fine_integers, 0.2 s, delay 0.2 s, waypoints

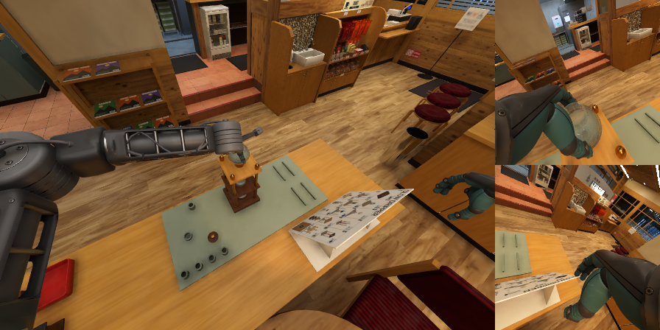R 536 -458 411, 0 0 -100, 99 -11 0, 62, tips 15 8 125, 23 85 126, 6 85 126, -10 41 66. L 640 144 352, 17 -21 -96, -76 -65 1, 72, tips 15 -3 124, 23 -90 125, 6 -91 125, -10 -43 56. Head 13 52. Camera 234 16 814, 61 13 -78, 22 -98 0
53642,-45787,41131,-23367,-20954,56,6204,1484,816,12463,2347,8514,12592,620,8524,12571,-993,4053,6584,64036,14392,35213,27175,-12595,3754,7239,1517,-279,12434,2313,-8973,12541,620,-9064,12479,-986,-4311,5566,2191,9012

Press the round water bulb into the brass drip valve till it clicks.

53678,-45756,41110,-23347,-20976,61,6263,1483,853,12464,2344,8534,12592,617,8543,12574,-968,4049,6499,64043,14400,35198,27220,-12542,3671,9600,1507,1387,12253,2327,-10371,12484,605,-10751,12493,-986,-4061,6116,2164,9028
